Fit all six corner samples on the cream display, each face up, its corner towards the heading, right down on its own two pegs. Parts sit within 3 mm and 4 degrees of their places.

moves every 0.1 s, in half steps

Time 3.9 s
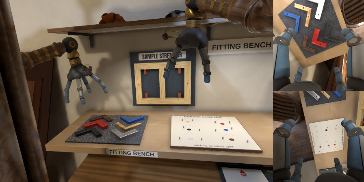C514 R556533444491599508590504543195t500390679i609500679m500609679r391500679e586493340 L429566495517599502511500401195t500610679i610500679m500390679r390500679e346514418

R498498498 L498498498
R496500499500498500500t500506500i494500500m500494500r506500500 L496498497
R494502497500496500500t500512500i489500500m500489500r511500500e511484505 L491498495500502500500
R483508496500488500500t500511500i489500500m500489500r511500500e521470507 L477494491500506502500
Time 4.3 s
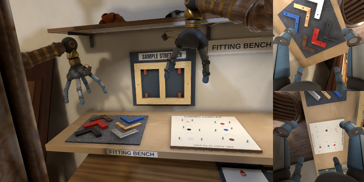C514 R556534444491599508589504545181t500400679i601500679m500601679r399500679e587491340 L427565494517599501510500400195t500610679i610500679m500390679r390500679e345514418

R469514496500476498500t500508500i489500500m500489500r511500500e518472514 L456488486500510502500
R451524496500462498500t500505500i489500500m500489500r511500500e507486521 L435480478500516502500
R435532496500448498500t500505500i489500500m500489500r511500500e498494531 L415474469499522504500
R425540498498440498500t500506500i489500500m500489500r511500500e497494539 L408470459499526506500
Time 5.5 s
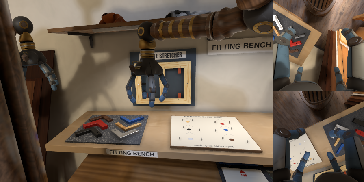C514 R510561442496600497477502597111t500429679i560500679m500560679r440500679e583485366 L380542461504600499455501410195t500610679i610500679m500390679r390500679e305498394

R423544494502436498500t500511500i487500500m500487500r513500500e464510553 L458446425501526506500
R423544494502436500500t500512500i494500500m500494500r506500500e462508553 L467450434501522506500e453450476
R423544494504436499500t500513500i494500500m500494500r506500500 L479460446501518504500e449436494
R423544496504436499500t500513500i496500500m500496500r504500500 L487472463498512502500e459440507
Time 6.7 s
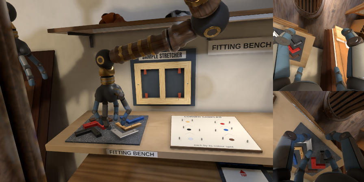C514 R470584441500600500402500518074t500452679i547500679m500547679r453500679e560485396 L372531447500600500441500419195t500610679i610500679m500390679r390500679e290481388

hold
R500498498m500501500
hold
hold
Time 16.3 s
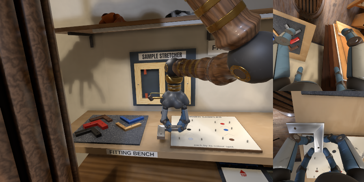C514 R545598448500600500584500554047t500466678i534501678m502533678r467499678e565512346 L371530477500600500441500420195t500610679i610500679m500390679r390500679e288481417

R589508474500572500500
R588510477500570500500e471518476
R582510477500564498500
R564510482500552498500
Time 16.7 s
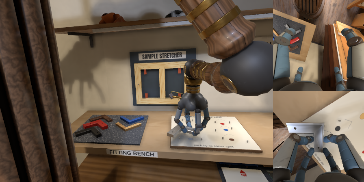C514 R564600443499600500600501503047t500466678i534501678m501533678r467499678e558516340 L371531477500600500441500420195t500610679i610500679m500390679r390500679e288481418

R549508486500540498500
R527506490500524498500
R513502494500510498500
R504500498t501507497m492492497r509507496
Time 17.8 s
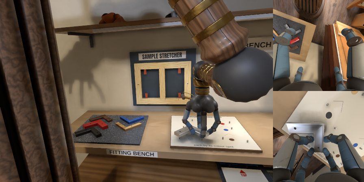C514 R571602441500600500598500482047t500466678i534501678m501533678r467499678e555518339 L371531477500600500441500420195t500610679i610500679m500390679r390500679e288481418

hold
hold
R500500498
R498504496
R498506496
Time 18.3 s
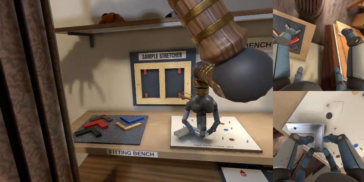C514 R571603441500600500598500482047t500466678i534501678m501533678r467499678e555519339 L371531477500600500441500420195t500610679i610500679m500390679r390500679e288481418

R498506496502502500500
R498506496e504498499
R496506497e514492500
R498506496e518488502
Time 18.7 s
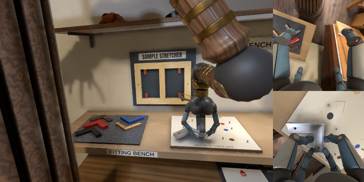C514 R570604441500600500598500481047t500466678i534501678m501533678r467499678e555518339 L371531477500600500441500420195t500610679i610500679m500390679r390500679e288481418

R499508496e520488501
R502510498e517490504
R500510498
R500508498
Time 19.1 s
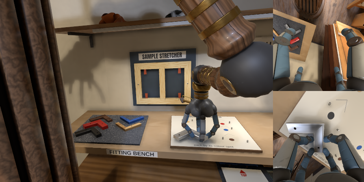C514 R570607441500600500598500481047t500467678i534501678m501534678r467499678e558516339 L371530477500600500441500420195t500610679i610500679m500390679r390500679e288481418

R500508498
R500508498
R500508498
R500506498
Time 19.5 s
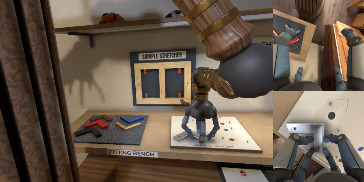C514 R570608441500600500598500481047t500467678i534501678m501534678r467499678e558516339 L371530477500600500441500420195t500610679i610500679m500390679r390500679e288481418

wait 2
Rt500504498i495496498m496496498r505504498
R500502498t500499500i499500500m500499500r501500500
R500500498i501500500m500501500r499500500
R500498498t500498500i502499500m499502500r498500500
R500494498t500498500i502499500m499502500r497501500
R500486498t500497500i503499500m499503500r497501500
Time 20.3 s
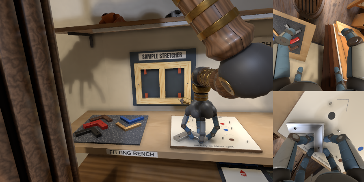C514 R570608441500600500598500481052t500464678i536502678m502536678r465499678e558517339 L371531477500600500441500420195t500610679i610500679m500390679r390500679e288481418

R500474498t500494500i506499500m499506500r493501500
R498466500i505499500r495501500
R487464508m499504501
R474466517r498500501
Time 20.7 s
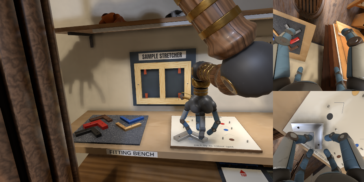C514 R569601442500600501598500481063t500458678i541501678m501541678r459500678e558516338 L371530477500600500441500420195t500610679i610500679m500390679r390500679e288481418

R454472534t500500501e498506533
R434480549e492512547
R417490561e480522563
R408498568e471526572
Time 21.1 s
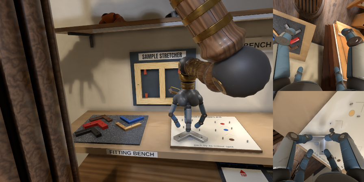C514 R556597452500600500598500481064t500458679i542501678m500542679r458500679e556519348 L371531477500600500441500420195t500610679i610500679m500390679r390500679e288481418

R401500573e466524579
R402498571e464520579
R410498566e465514575
R417500561e455516570
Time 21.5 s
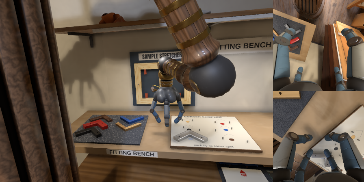C514 R535597468500600499598500481064t500458679i542501678m500542679r458500679e549523365 L371531477500600500441500420195t500610679i610500679m500390679r390500679e288481418

R421500559
R423500556
R426498554502498500500e487494570
R427500556e510476579
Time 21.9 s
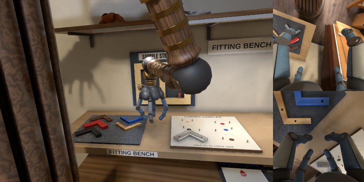C514 R517597481500600499598500481064t500458679i542501678m500542679r458500679e541524380 L371531477500600500441500420195t500610679i610500679m500390679r390500679e288481418

R427502558e509472584
R427506560e488478582
R425508558e474482580
R425510558e468478579
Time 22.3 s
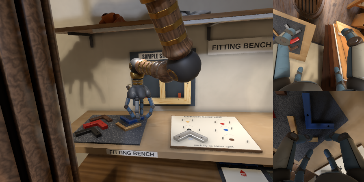C514 R500599494500600499598499481064t500458679i542501678m500542679r458500679e539519399 L371531477500600500441499420195t500610679i610500679m500390679r390500679e288481418

R423512558e462476582
R423514558e456472582
R434516553
R449514543
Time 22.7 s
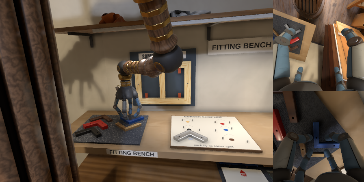C514 R483603507501600499598499482064t500458679i542501678m500542679r458500679e530513416 L370531477500600500441500420195t500610679i610500679m500390679r390500679e288481418

R469510526
R487506512
R501502504
hold
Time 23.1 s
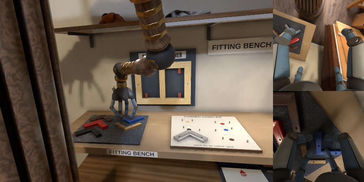C514 R478605511500600500598500482064t500458679i542501678m500542679r458500679e526512420 L371531477500600500441500420195t500610679i610500679m500390679r390500679e288481418

hold
hold
hold
hold
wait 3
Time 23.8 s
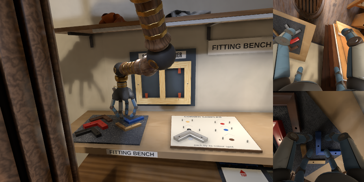C514 R478605511500600500598500482064t500458679i542501678m500542679r458500679e526512420 L371531477500600500441500420195t500610679i610500679m500390679r390500679e288481417

R503500496t500505500i497499501m500495500r505500500
R503504496t500506500i496499501
R503506494t500506500i495500500m500494500r506500500
R503506494t500506500i494500500m500494500r506500500
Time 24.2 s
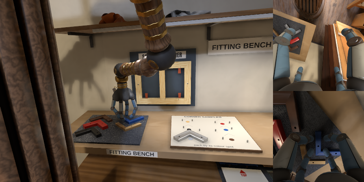C514 R479606510500600500598500482052t500465679i538500679m500537679r463500679e526512420 L371531477500600500441500420195t500610679i610500679m500390679r390500679e288481417

R503510494500498500500t500506500i494500500m500494500r506500500
R503514496t500506500i494500500m500494500r506500500
R501512496t500506500i494500500m500494500r506500500
R502508498t500506500i494500500m500494500r506500500
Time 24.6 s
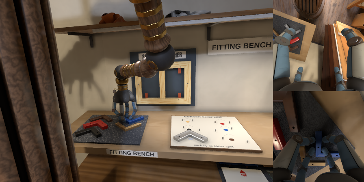C514 R479609510500600500598500483037t500472679i530500679m500530679r470500679e525513419 L371531477500600500441500420195t500610679i610500679m500390679r390500679e288481417

R500504498t500506500i494500500m500494500r506500500
Rt500501499i497500499m500494499r506500499
R501500496t500502499i497499499m500497499r503500499
Rt500505497i492499496m499493496r506501496
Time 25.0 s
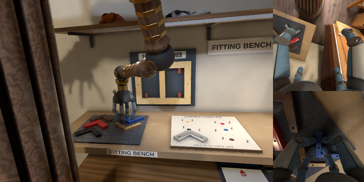C514 R479609510500600500598500482032t500474679i528501680m501526680r474499679e525513419 L371531477500600500441500420195t500610679i610500679m500390679r390500679e288481418

Rt500509496i488499495m499490495r510501495
Rt500510496i487499494m499488494r511502495
Ri488498494
Ri488496495m498489495
Rm497489495
Ri488495495r509503496
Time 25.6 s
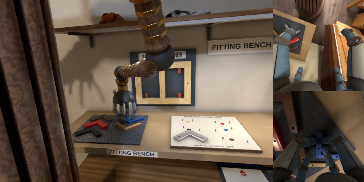C514 R479610510500600500598500482028t500477679i526503679m502525678r476498678e525513419 L371531477500600500441500420195t500610679i610500679m500390679r390500679e288481417

hold
R502490498
R502482498t500507496i488494494r509504496e509494505
R505472495500498500500e515494504
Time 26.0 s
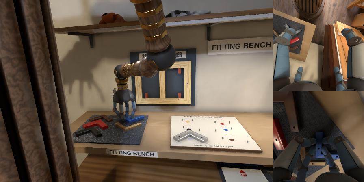C514 R479607510500600500598500483028t500477679i526502679m502525678r476498678e526512419 L371531477500600500441500420195t500610679i610500679m500390679r390500679e288481418

R515466492500492500500e520494497
R532462486500480500500e533496488
R555462477500466500500i488493495m496489495r508505496e546496478
R581470467500450500500e562494468
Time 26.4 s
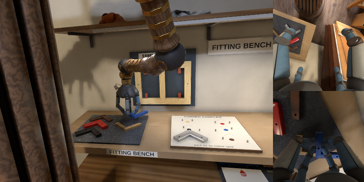C514 R488599506500600501600500503028t500476678i526502679m502525678r476498678e534512415 L371531477500600500441500420195t500610679i610500679m500390679r390500679e288481418

R600480463500438500500e574490460
R611490457498430500500e579484458
R615496455498426500500i488493494m495490495r508506496e581478457
R617500455498424500500e581470457
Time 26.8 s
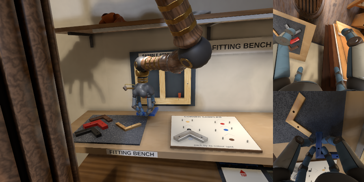C514 R512597498500600501584500554028t500476678i526502679m502525678r476499678e551510404 L371531477500600500441500420195t500610679i610500679m500390679r390500679e288481417

R617500455498424500500e579464460
R619498454498426498500e578458462
R619498454498426498500e576454464
R619498454498426500500e572450465
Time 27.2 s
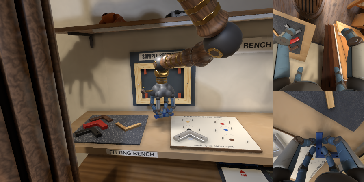C514 R538598488500600501541499591028t500476678i526502679m502525678r476499678e569502393 L371531477500600500441500420195t500610679i610500679m500390679r390500679e288481417

R617498455498426500500e566448465
R615498455498426500500e560446468
R615498455498424500500t501508497i488492494m494489495r508507497e554446469
R617498457500424500500e549446472
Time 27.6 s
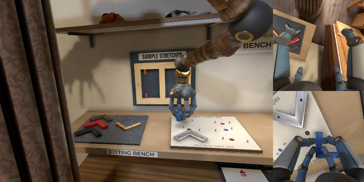C514 R563598479500600500485500599028t500476679i526501679m502525678r476499678e583490384 L371530477500600500441500420195t500610679i610500679m500390679r390500679e288481417

R615498457500426500500e543448472
R613500455500428500500e537454477
R609502458500428500500e532456482
R606506458500430500500e529454492
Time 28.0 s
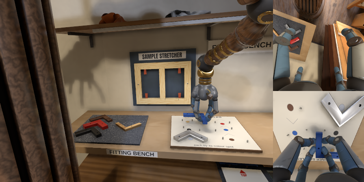C514 R588598469500600500435500576028t500476679i526501679m502525678r476499679e592479378 L371530477500600500441500420195t500610679i610500679m500390679r390500679e288481417

R602508461500434500500e522462495
R598508461500436500500t501508496m493489495r508507496e513478494
R594508462500436498500e507488495
R586510465500442498500e504494498
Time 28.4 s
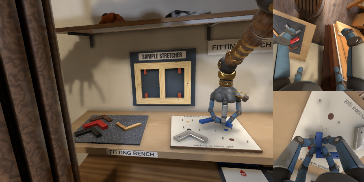C514 R610601461500600500407500537028t500477679i526502679m502525679r476499679e596473376 L371530477500600500441500420195t500610679i610500679m500390679r390500679e288481417

R571510471500454498500e501500504
R550508479500466498500e499502506
R525506489500480500500
R507504495500492500500
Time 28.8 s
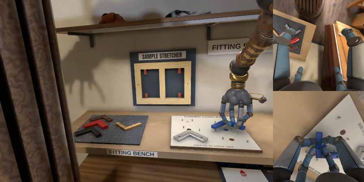C514 R619603458499600499401499516028t500477679i526502679m502525679r476499679e596473375 L371530477500600500441500420195t500610679i610500679m500390679r390500679e288481417

R502500498
Rt501508496m492489495
hold
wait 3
R496498499
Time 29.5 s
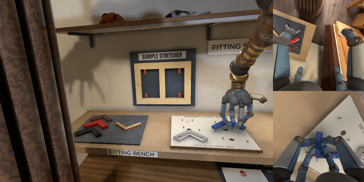C514 R620603458500600499401500516028t500477679i526502679m501525679r476499679e596473376 L371530477500600500441500420195t500610679i610500679m500390679r390500679e288481417

R494498499t501508496m492489494r509507495
Rt501508496
Rt501508496
Rt501508496
Rt501508496
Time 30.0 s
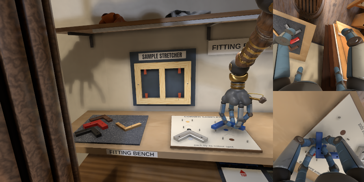C514 R619603458500600499401500516028t500477679i526502679m501525678r476499678e596473375 L371530477500600500441500420195t500610679i610500679m500390679r390500679e288481417

R498500498t501508496
R496504501502498498500t501508496
R496506501t501508496
R498508498t501508496
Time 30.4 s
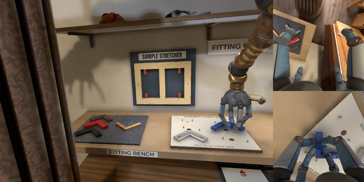C514 R619605458501600500401501515028t500477679i526502679m501525678r476499678e595474376 L371530477500600500441500420195t500610679i610500679m500390679r390500679e288481417

R500508498t501508496
R500508500t501508496
R500508500t501508496r508507496
R498508498t501508496m492490495
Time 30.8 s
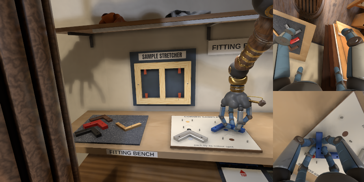C514 R619607458501600500401501515028t500477679i526502679m501525678r476499678e594476376 L371530477500600500441500420195t500610679i610500679m500390679r390500679e288481417

R498508498t501508496
R498508498t501508496
Rt501508496
Rt501508496
Rt501508496
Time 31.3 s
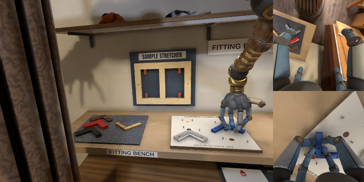C514 R619608458501600500401501515028t500477679i526502679m501525678r476499678e594477377 L371530477500600500441500420195t500610679i610500679m500390679r390500679e288481417

Rt501508496
Rt501507497i491496496m496492496r507504497
Rt500502499i496497499m498497499r503502499
Rt500499500i501500500m500501500r499500500
R498500498t500499500
R498498498t500498500i502499500m499502500r498501500
R498492498t500498500i502499500m499503500r497501500
R498484498t500494500i505499500m499506500r494501500
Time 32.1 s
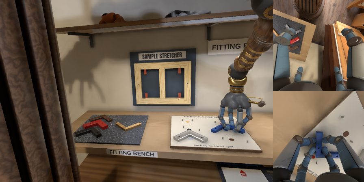C514 R619607458501600500401501515035t500473679i529502679m502528679r473498678e594476377 L371530477500600500441500420195t500610679i610500679m500390679r390500679e288481417

R498474496t500487499i511498499m499511500r488502500
R496466497t500488500i511498500m499511501r488501501
R486464502i507499500r492501501e512476496
R469464506t500498500m499503500e512474498
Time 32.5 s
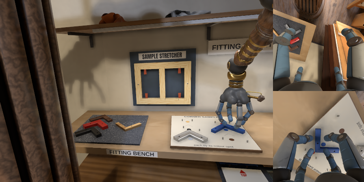C514 R617601459501600500401501515058t500461679i539500679m501539679r461500679e596472374 L371530477500600500441500420195t500610679i610500679m500390679r390500679e288481417

R443472511e508482501
R417480517e503492506
R394488520e498500512
R382494523500502502500e493506521
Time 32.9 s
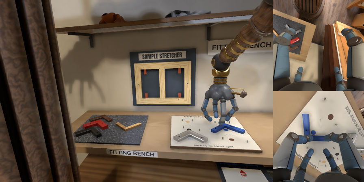C514 R597597463501600500401501515058t500461679i539500679m500539679r461500679e598469374 L371530477500600500441499420195t500610679i610500679m500390679r390500679e288481417

R376498524e488514532
R374500524e485516536
R374500524e481520541
R374498524e478524545
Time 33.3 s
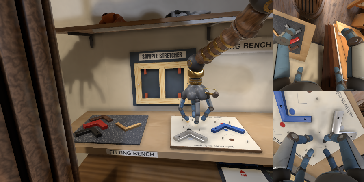C514 R570597468500600500401500516058t500461679i539500679m500539679r461500679e595472381 L371530477500600500441500420195t500610679i610500679m500390679r390500679e288481417

R374498524e474526550
R374500524e468528552
R374500524500502500500e465528555
R376498524e459530558
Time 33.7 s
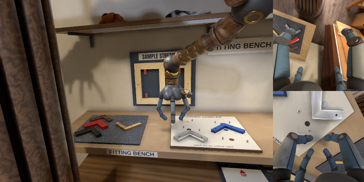C514 R542597474501600500401501517058t500461679i539500679m500539679r461500679e588478392 L371531477500600500441500420195t500610679i610500679m500390679r390500679e288481417

R374498524500500502500e455530560
R376500524
R376502524
R376504524
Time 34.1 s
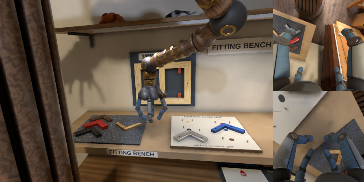C514 R514597480500600500401500517058t500461679i539500679m500539679r461500679e578485405 L371531477500600500441499420195t500610679i610500679m500390679r390500679e288481417

R376510524500502500500e430532565
R376514524e424530566
R380516524e421528559
R390518522e422526552
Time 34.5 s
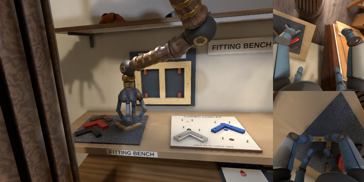C514 R487601486500600499402501518058t500461679i539500679m500539679r461500679e561492419 L370531477500600500441499420195t500610679i610500679m500390679r390500679e288481417

R409518516502500502500e433522541
R433516511e447516529
R461510507
R482506502
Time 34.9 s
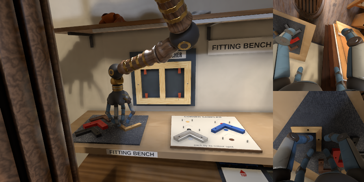C514 R474604488500600499402500518058t500461679i539500679m500539679r461500679e549495426 L370531477500600500441500420195t500610679i610500679m500390679r390500679e288481418

R496502499
hold
hold
hold
hold
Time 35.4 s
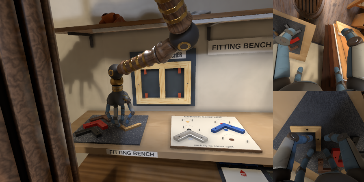C514 R473604488500600500402500518058t500461679i539500679m500539679r461500679e548496426 L371531477500600500441500420195t500610679i610500679m500390679r390500679e288481417

hold
R504500498
hold
hold
hold
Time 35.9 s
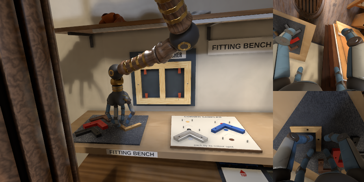C514 R474605488500600500402500518058t500461679i539500679m500539679r461500679e548496426 L371531477500600500441500420195t500610679i610500679m500390679r390500679e288481417

R502504498t500504500i495500500m500495500r505500500
R504512498
R503516496500502498500t500504500i495500500m500495500r506500500
R501516496t500504500i495500500m500495500r506500500
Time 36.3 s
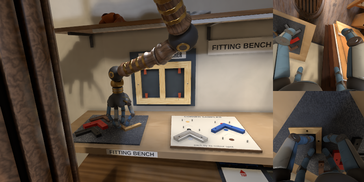C514 R474608488500600500402501519049t500465679i535500679m500534679r466500679e547497426 L371531477500600500441500420195t500610679i610500679m500390679r390500679e288481417

R502512498502500500500t500504500i495500500m500495500r506500500
R502508500t500504500i495500500m500495500r506500500
R502504498t500504500i495500500m500495500r506500500
Rt500504500i495500500m500495500r506500500
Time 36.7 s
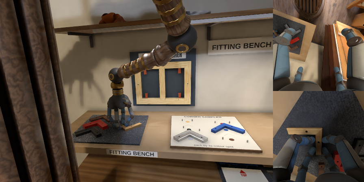C514 R474609488500600500402500518038t500471679i529500679m500528679r473500680e546498425 L371531477500600500441500420195t500610679i610500679m500390679r390500679e288481418

Rt500504501i495500500m500495500r501500500
Rt500504500i497500499m499500499
R502500498t500501499i497500498m499496498r505501498
Rt500504497i493499496m499492496r511501495
